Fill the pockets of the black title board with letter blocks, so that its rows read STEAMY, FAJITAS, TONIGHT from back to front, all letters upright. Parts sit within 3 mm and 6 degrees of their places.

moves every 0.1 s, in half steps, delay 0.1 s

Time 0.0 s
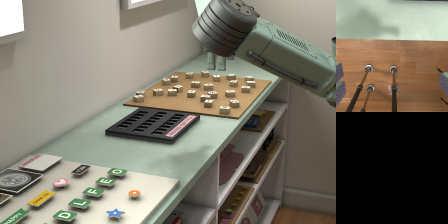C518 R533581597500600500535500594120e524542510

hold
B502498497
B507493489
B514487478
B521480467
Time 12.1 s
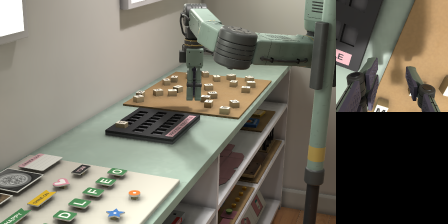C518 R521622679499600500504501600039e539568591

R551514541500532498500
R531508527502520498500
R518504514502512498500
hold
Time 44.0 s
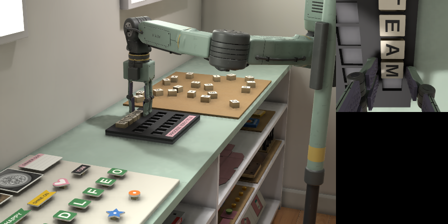C518 R476629661500600500407500537039e536570593

R514464518500486500500
R529470541500470500500
R547476565500448500500
R564486589500428500500
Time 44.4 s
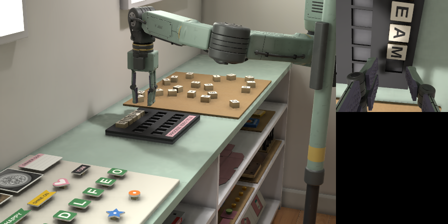C518 R480622667499600500403499523039e536566595

R576494606500416498500
R583500616500408498500
R585504618500404500500
R583506614500406500500
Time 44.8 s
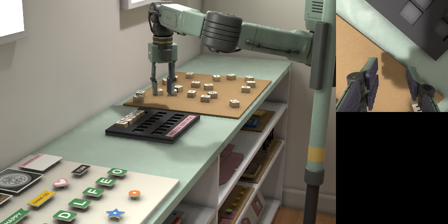C518 R496621689500600499407500462039e532560604

R582510612502408500500
R574514602502418500500
R562514583502430500500
R545512563502448498500e489498554
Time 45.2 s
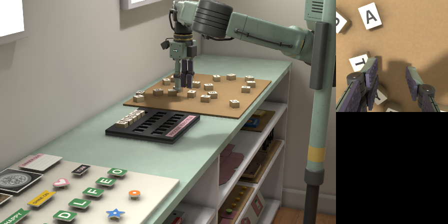C518 R512623712499600499446499416039e527555621

R527508539502466498500e493504534
R516506522502482500500e496504518
hold
R500500502500498500500
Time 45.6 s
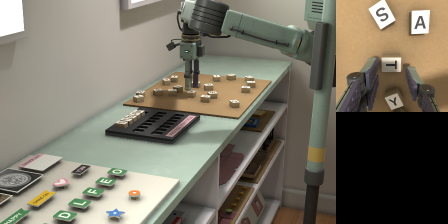C518 R518625719500600500466500406039e526555629

R498500498
hold
R500508500
R500522500
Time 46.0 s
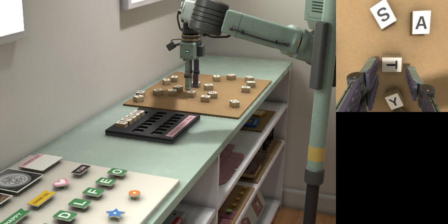C518 R518625719500600500466500406039e526555630

R500530500
R500522498
R498512500500500500461
R498504500
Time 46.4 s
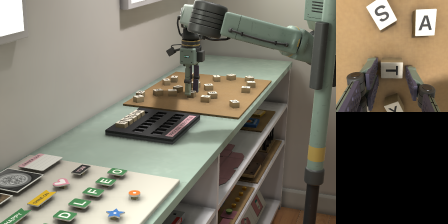C518 R518630719500600500466500406039e525557630

hold
hold
hold
hold
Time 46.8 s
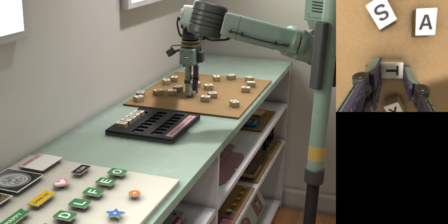C518 R517630719500600500466500406029e525557630

hold
hold
Re496518496
Re490544496
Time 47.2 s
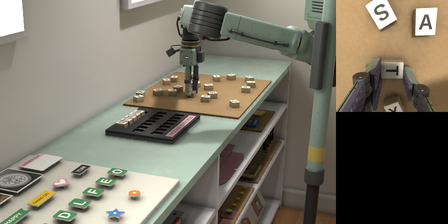C518 R517630719500600500466500406029e525557630

Re488560492
Re488570496
Re490572500
Re492576506
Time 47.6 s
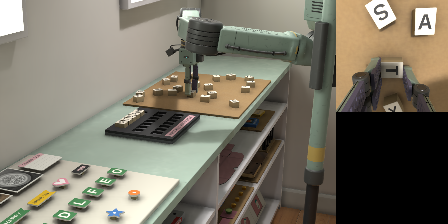C518 R517630719500600500466500406029e523568629

Re494572508
R502488500
R500470500
R498458490500504500500
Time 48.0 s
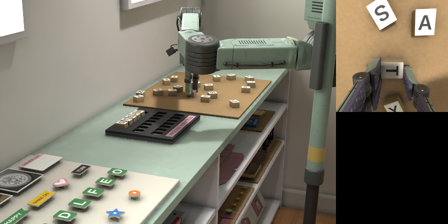C518 R517628719500600500466500406029e522581630

R494458478500510500500e507458476
R487466454500522500500e513446448
R480474428500534500500
R472484401500546498500
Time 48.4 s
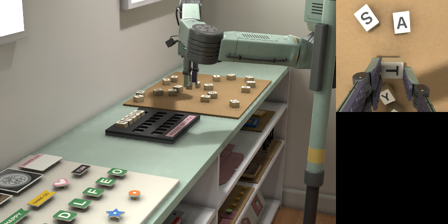C518 R516620712499600500456499410029e523573625

R468498387500552498500e534506397
R467500379500556500500e546484393
R467500375498558500500e552486395
R465500375498560500500
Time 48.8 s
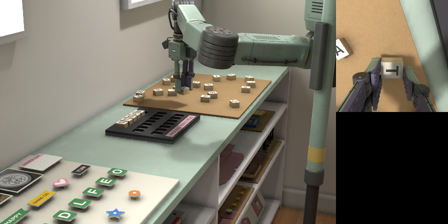C518 R509619689500600501426500432029e530571604

R465502375498560500500
R465500375498560500500e564490417
R467498375498558500500e566484425
R465500375498558500500e563496433
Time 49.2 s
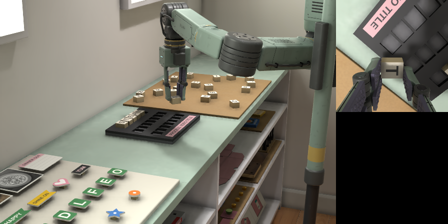C518 R502619663500600500405500469029e542571585

R467504379500558500500e557518443
R467510379500558500500
R469512383500556500500
R472514399498548500500
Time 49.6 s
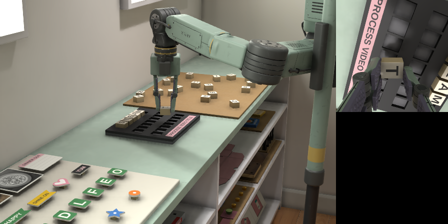C518 R496620638500600501400500509029e555573573

R476516415498542500500e531524477
R483512442498530500500e514534488
R489508462498518502500e508534492
R494504482498508502500e502516498
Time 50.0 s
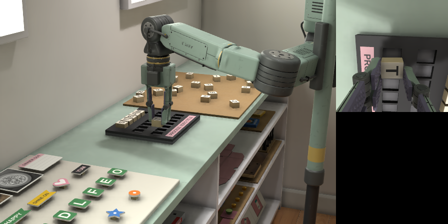C518 R491623621500600501406500535029e562579568

Re500506500
hold
hold
R500514502e498522502
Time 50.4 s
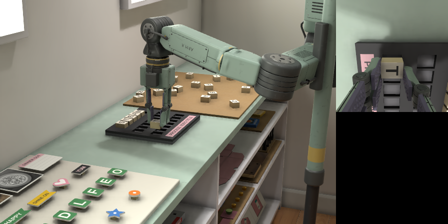C518 R491623620500600500407500537029e562581567

R502526502e496532504
R502526502
R500516500
R500514500e502516500
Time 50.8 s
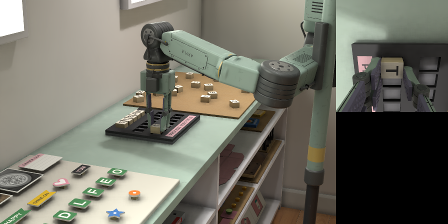C518 R491628620500600500407500537029e562586568

R500512500e500522502
Re496516504
hold
hold
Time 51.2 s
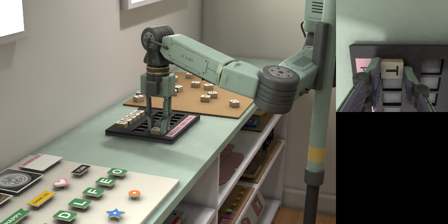C518 R491630620500600500407500537029e562589568

hold
R500502500500502500510
hold
hold
hold
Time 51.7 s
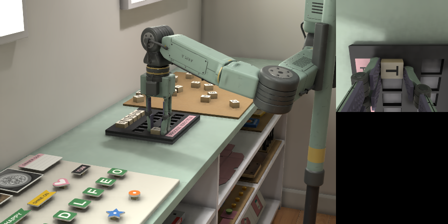C518 R491630620500600500407500538035e562589568

R500496500
R500484500e498478500
R500472502e502464496
R506466512500498500500
